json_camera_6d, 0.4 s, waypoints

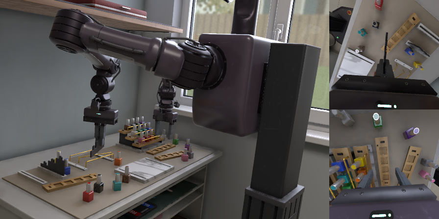R -6 124 1497, -9 98 18, 83 18 -53, 64. L -231 115 1100, -9 98 18, -99 -11 12, 4. Base. Camera 470, 9 -98 -18
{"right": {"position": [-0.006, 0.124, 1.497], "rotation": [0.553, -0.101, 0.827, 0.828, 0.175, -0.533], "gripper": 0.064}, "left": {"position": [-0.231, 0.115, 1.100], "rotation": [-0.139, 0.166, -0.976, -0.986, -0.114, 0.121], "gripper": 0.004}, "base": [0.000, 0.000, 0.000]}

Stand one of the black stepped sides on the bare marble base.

{"right": {"position": [-0.006, 0.124, 1.497], "rotation": [0.553, -0.101, 0.827, 0.828, 0.175, -0.533], "gripper": 0.064}, "left": {"position": [-0.186, 0.113, 1.120], "rotation": [0.308, 0.200, -0.930, -0.947, -0.025, -0.319], "gripper": 0.000}, "base": [0.000, 0.000, 0.000]}
